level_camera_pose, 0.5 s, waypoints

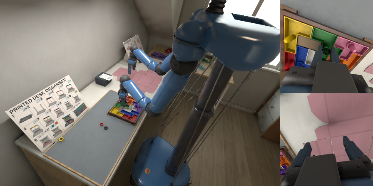R 9 729 1283, 0 100 0, 40 0 92, 94. L -33 810 894, 0 100 0, 23 0 97, 24. Base. Camera 869, 8 61 79, 99 -12 0
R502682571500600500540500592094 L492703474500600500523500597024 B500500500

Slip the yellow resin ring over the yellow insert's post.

L492704474500600500523500597039
